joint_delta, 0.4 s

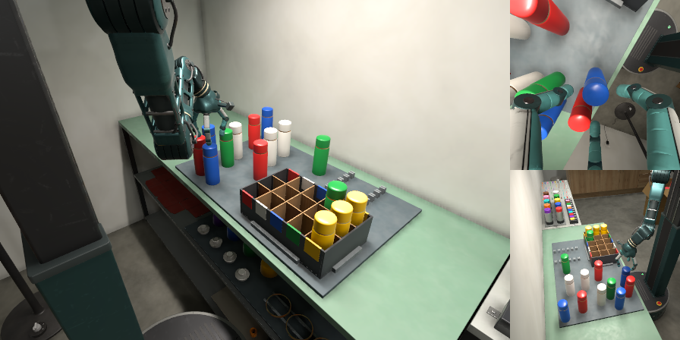R joints -55 18 107 -35 -101 -134, 365 300 208, 0 -1 -100, -100 9 0, 76, tips 0 -46 152, 40 23 153, -40 23 153. Torso joints 755. Base. Camera -94 -522 632, 54 66 -52, 78 -63 0

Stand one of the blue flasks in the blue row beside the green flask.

R497495481503519519501t500500500i500500500m500500500 B500500500
